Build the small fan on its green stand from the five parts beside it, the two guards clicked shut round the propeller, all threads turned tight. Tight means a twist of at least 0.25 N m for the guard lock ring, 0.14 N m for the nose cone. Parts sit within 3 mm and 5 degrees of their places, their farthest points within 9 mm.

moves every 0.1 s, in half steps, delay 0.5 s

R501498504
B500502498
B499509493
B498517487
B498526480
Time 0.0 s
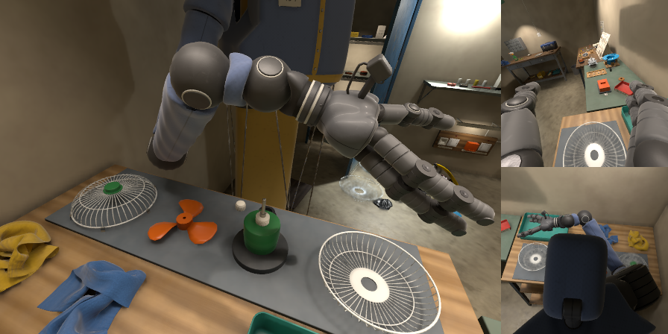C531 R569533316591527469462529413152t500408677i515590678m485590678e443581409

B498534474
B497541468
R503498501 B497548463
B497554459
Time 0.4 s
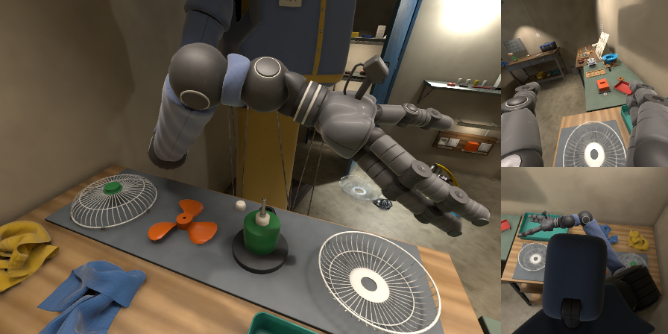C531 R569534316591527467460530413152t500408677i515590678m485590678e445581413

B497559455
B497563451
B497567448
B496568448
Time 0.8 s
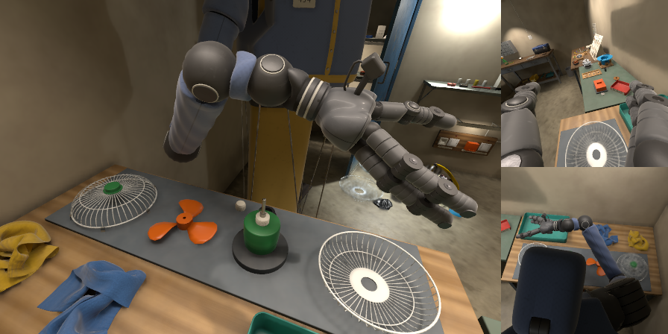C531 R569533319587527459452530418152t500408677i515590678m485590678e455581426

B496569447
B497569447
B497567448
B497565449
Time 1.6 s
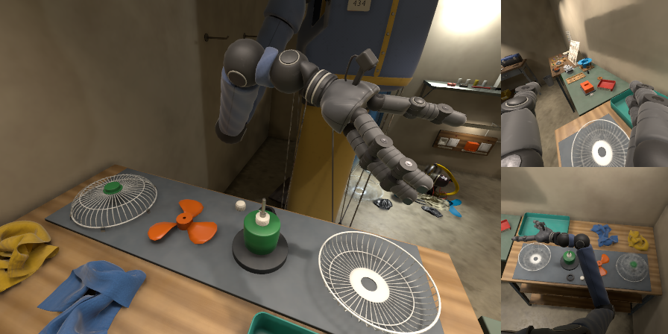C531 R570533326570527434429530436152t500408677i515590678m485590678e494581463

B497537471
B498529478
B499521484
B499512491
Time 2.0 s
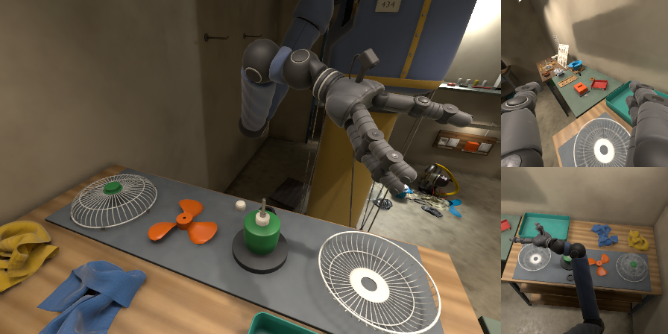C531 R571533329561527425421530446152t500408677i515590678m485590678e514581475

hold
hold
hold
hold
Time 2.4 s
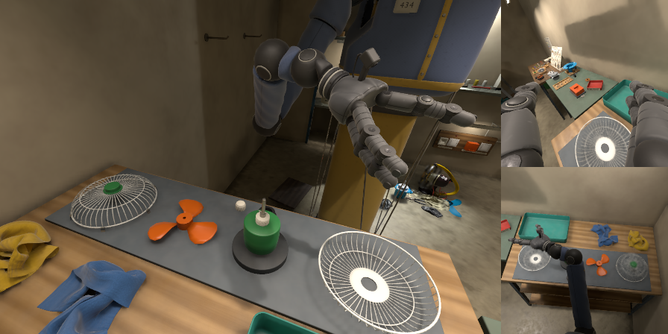C531 R571533331555527421417530452152t500408677i515590678m485590678e525581481

R508496499
hold
hold
hold
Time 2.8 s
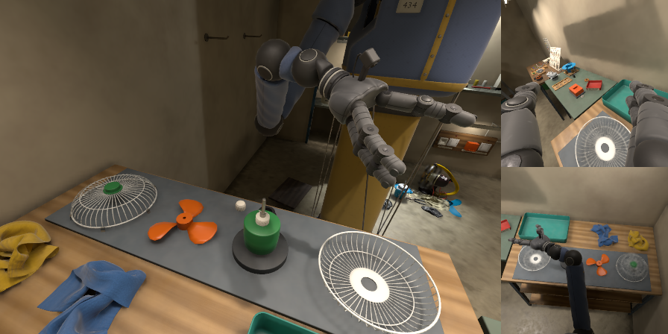C531 R571534331555527421417530453152t500408677i515590678m485590678e526581481

R509514514499498509500t500501500i500499500m500499500
R520530525498496518500t500510500i500490500m500490500
R524540532497494522500t500512500i500488500m500488500
R525544534498494524500t500511499i500489499m500489499
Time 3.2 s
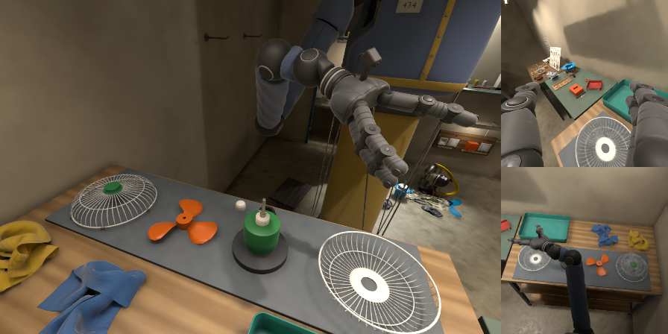C531 R572533331555527421417530453152t500408677i515590678m485590678e526581481

R525548534498492524500t500508499i500490499m500490499
R525544534498492524500t500507500i500489500m500489500
R525546536498492524500t500506500i500488500m500488500
R525546536498490524500t500506500i500488500m500488500
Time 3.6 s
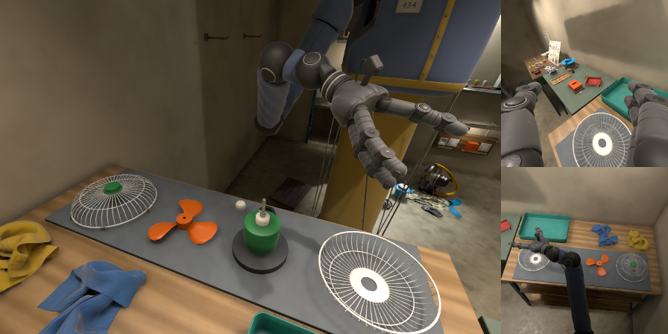C531 R574539335554532422416520450142t500417677i515581679m485581679e526582485

R524546536499490526500t500507500i500488500m500488500
R525546536499490526500t500508500i500488500m500488500e504504528
R525546534498490524500t500508500i500488500m500488500
R525548534500490523500t500509500i500488500m500488500
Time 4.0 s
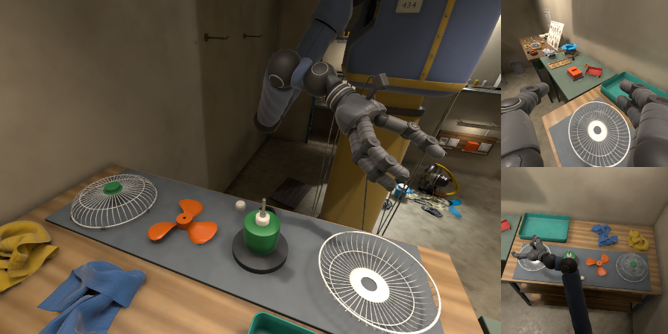C531 R579550342551540424416503445119t500427677i515568678m485568678e525582493

R525546534500488523500t500509500i500488500m500488500
R524548532500488523500t500510500i500488500m500488500
R521552529500488523500t500510500i500488500m500488500
R517552524499486526500t500510500i500488500m500488500
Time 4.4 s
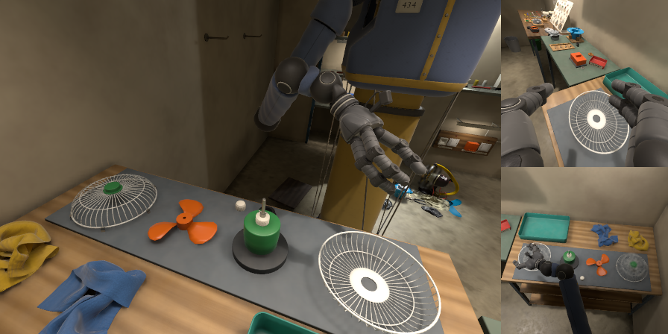C531 R584561350548548427422487439096t500435677i515553678m485553678e526583500

R514548514500486523500t500512500i500488500m500488500
R509544507500488519500t500512500i500488500m500488500
R505538502500490517500t500512500i500489500m500489500
R502532499501492515500t500512500i500495500m500495500
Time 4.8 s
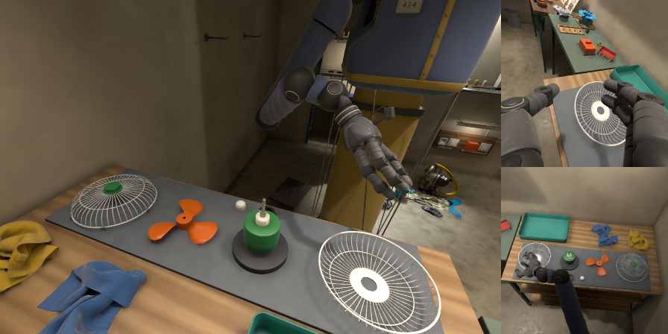C531 R588573357545556431431473433070t500447677i515539678m485539678e527584505

R503530497501492515500t500512500i500496500m500496500
R501530496501492515500t500512500
R500528494500492513500t500508498i500492498m500492498
R499528492500492513500t500503500i500499500m500499500e503502490
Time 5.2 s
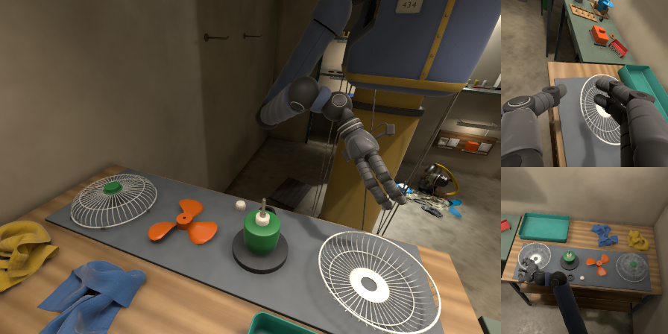C531 R590584359542563435443462427042t500461677i515525678m485525678e527584507

R499526490500492511500t500507498i500495499m500495499
R497520492501494508500t500501501i500503501m500503501
R499510496500498506500
hold
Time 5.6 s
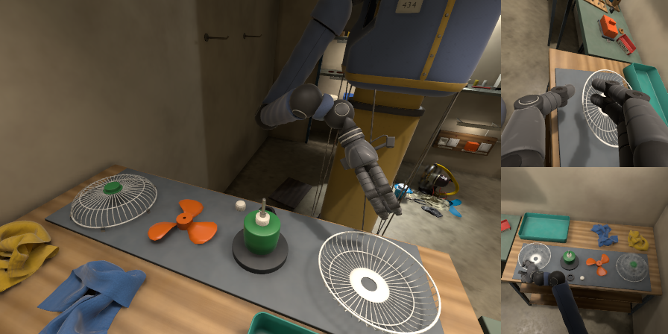C531 R589591358540567438452457423023t500475677i515521678m485521678e527584505

R503498501
R503498501
hold
hold
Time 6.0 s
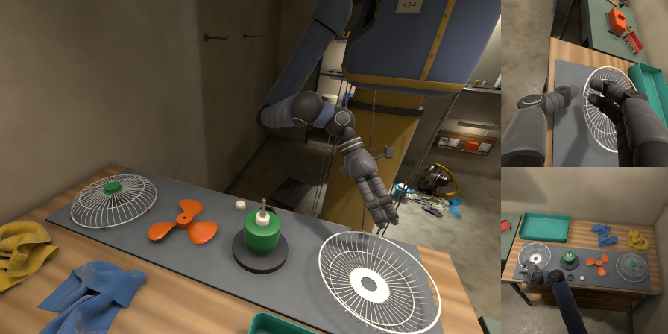C531 R588596356538570439458454421020t500478676i515520678m485520678e527584503

hold
hold
R505496502
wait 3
R496512495
R492526490
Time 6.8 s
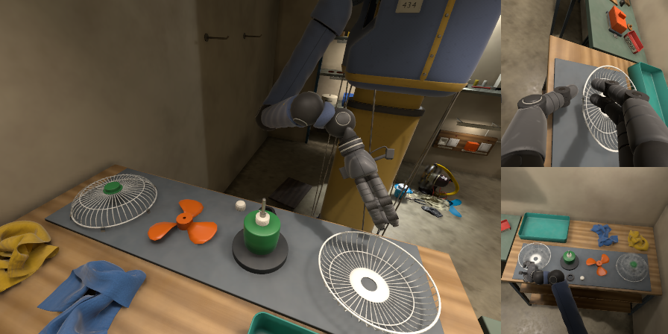C531 R589596356538570439458454422021t500477677i515521678m485521678e528584503

R491530486
R491528486
R492528488
R494524489
R497522491
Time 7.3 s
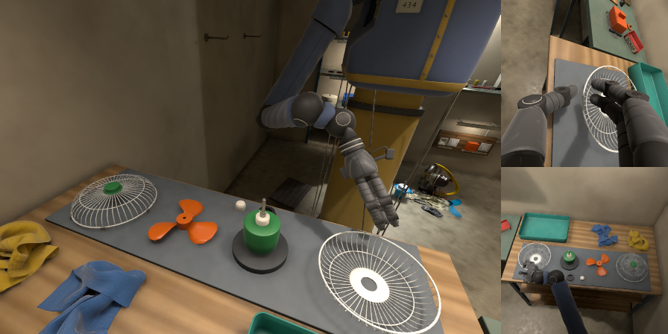C531 R588598355538570439458454421021t500477677i515521678m485521678e528585504

R497518492
R499510496
R502502499
hold
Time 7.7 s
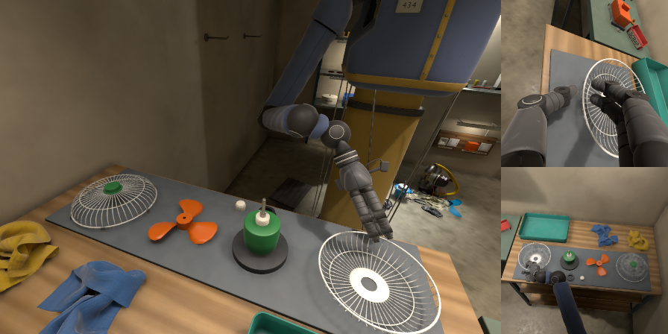C531 R586605352538570440458455421021t500477677i515521678m485521678e530585505

hold
hold
Rt500505500i500495500m500495500
hold
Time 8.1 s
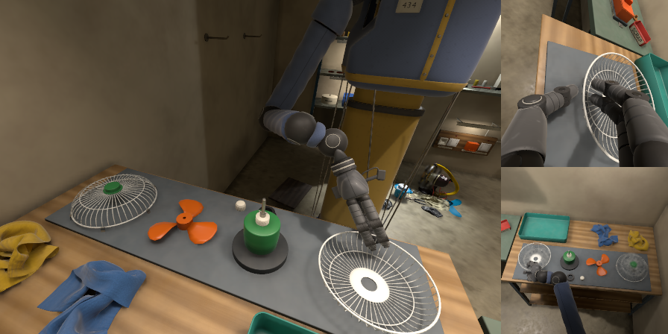C531 R585609351538570439458455421021t500477677i515521678m485521678e531586505

Rt500505500i500495500m500495500
Rt500505500i500495500m500495500
Rt500505500i500495500m500495500
Rt500505500i500495500m500495500
Rt500505500i500495500m500495500
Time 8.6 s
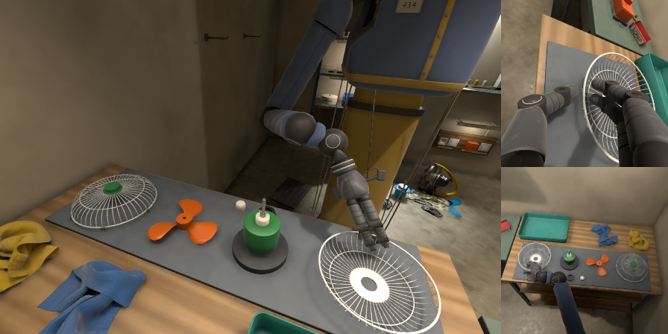C531 R585609351538570439458454421017t500479677i515519678m485519678e531586505

Rt500505500i500494500m500495500
R503488501498500501500t500507497i500494498m500495498
R503472501493500505500t500521488i500483491m500485492
R501458502489498506500t500533478i500472484m500476486
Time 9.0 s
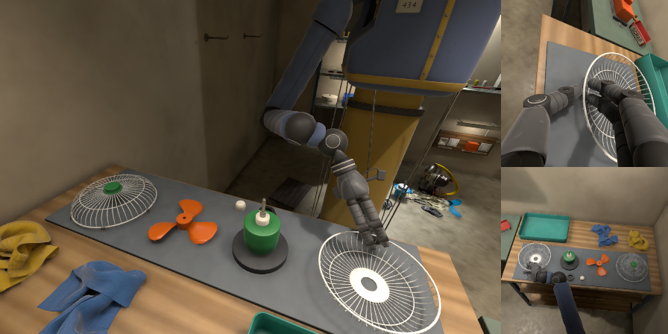C531 R585609351538570439458454421005t500486677i515513678m485513678e531586505

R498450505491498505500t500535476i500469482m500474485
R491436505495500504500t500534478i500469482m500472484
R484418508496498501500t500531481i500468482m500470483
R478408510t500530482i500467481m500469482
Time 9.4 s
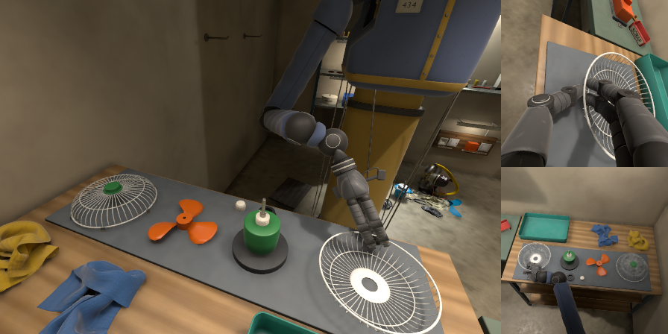C531 R585607351537569438458453422000t500489677i515511679m485508678e531586506

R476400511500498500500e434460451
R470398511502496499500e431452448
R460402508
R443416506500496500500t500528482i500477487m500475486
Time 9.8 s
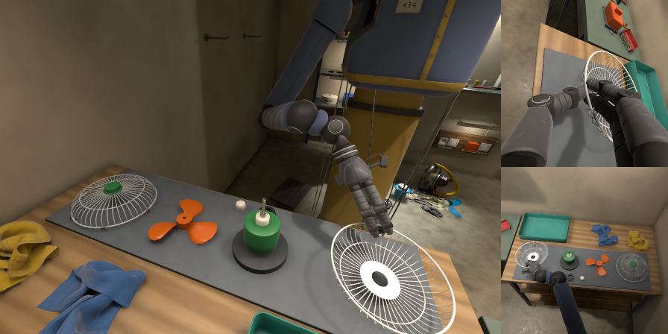C531 R583595352535567435460448424000t500494673i515511678m485509678e525583503

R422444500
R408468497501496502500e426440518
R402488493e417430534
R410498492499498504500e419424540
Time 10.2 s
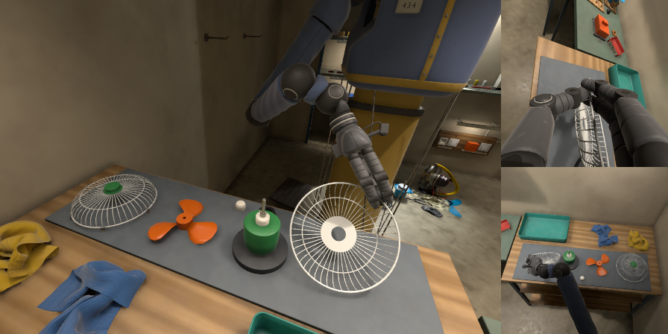C531 R576573354537567435461448424000t500498672i515503675m485505676e510573493

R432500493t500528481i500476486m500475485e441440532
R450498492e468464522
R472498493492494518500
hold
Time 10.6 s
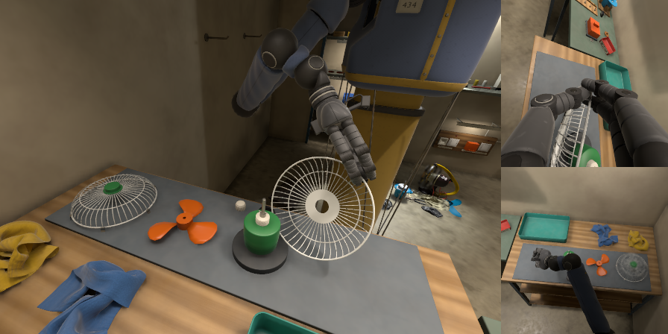C531 R559563354539567437462449423000t500498672i515503676m485505676e495560496

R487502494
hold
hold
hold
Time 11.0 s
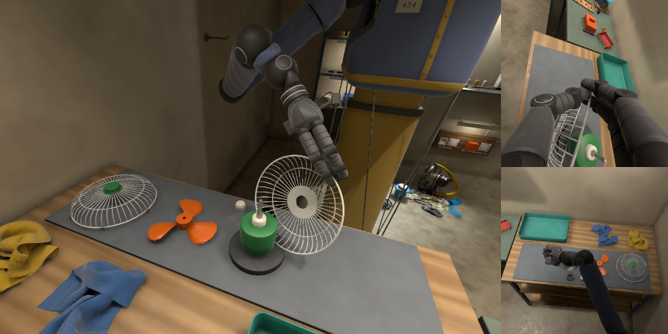C531 R548563353543566438458454422000t500498673i515503676m485504676e487552500

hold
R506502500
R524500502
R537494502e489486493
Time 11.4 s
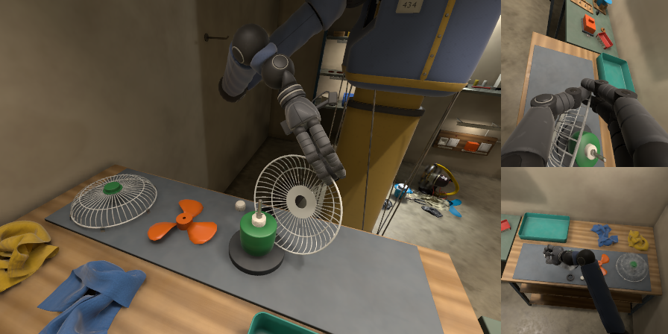C531 R548563353544565438457455422000t500498673i515503676m485504676e487552500

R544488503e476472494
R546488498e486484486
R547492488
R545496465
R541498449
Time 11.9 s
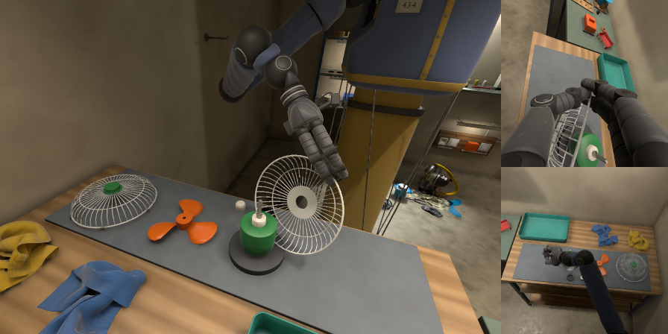C531 R551564354542566438458453422000t500498673i515503676m485504676e487552500

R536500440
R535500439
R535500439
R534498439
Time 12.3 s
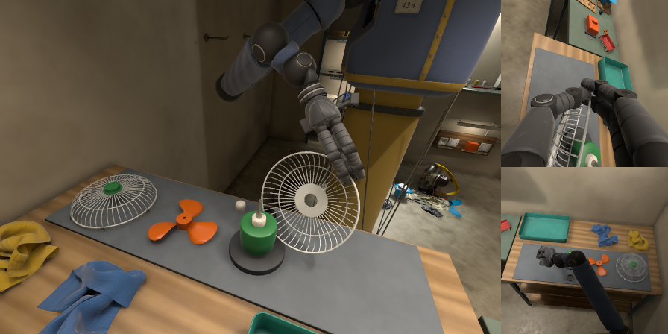C531 R560562352539567437462450422000t500498672i515503676m485503676e487552492

R536498440
R535498443
R531500451
R523498464
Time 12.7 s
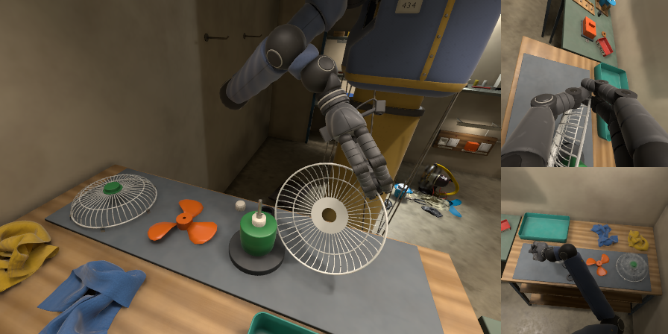C531 R568563338539567437463449422000t500498672i515503676m485504676e493555477

R513496483
R507496495
hold
R503498501
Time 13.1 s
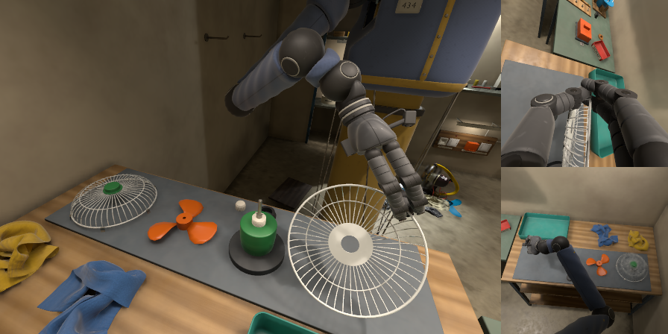C531 R575563325539567437464448422000t500498672i515503676m485504676e499557463

hold
hold
hold
R516508515493492511500
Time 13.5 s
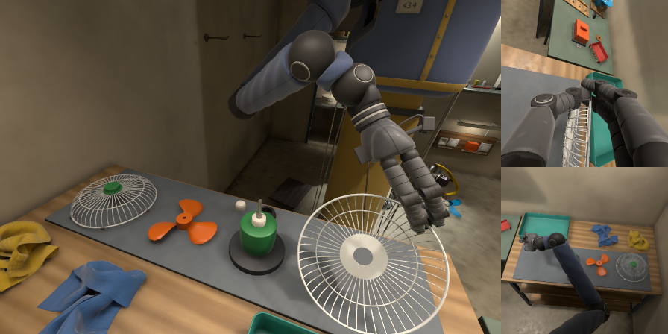C531 R577563321539567437464448423000t500498672i515503676m485504676e501557461

R530522530487484522500
R538530540483478529500
R543534544480474533500
R543538544478474533500
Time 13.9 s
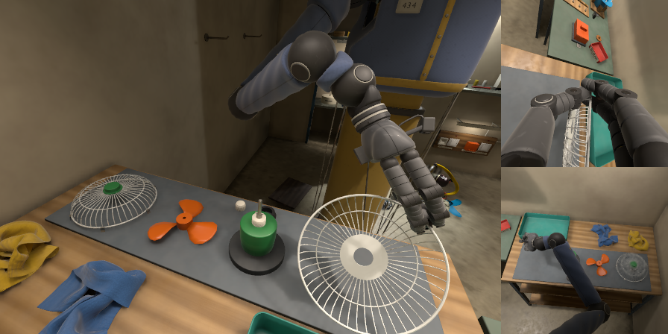C531 R577563321539567437464448423000t500498672i515503676m485504676e501557461

R543538544479474535500
R546538545481474536500
R546538545481474536500
R544540546480474535500
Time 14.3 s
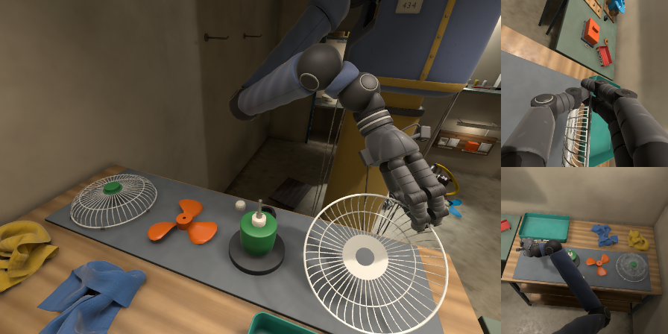C531 R584570328536567435488434426000t500498672i515503676m485504676e502561468

R543540544482476534500
R536538536486482526500
R527536529490488519500
R520536520493492511500
